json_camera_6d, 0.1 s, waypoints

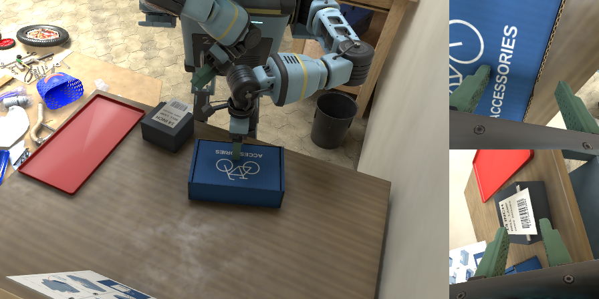R -82 -201 1239, -70 70 11, 26 12 96, 38. L 34 -16 1135, -5 68 73, 7 -73 68, 80. Base. Camera 906, 5 -68 -73
{"right": {"position": [-0.082, -0.201, 1.239], "rotation": [-0.661, -0.701, 0.268, 0.263, 0.118, 0.957], "gripper": 0.038}, "left": {"position": [0.034, -0.016, 1.135], "rotation": [-0.996, -0.088, 0.013, 0.073, -0.727, 0.682], "gripper": 0.080}, "base": [0.000, 0.000, 0.000]}

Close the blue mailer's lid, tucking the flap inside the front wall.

{"right": {"position": [-0.098, -0.189, 1.243], "rotation": [-0.660, -0.699, 0.276, 0.272, 0.119, 0.955], "gripper": 0.038}, "left": {"position": [0.037, -0.028, 1.122], "rotation": [-0.996, -0.083, 0.014, 0.070, -0.723, 0.688], "gripper": 0.080}, "base": [0.000, 0.000, -0.001]}
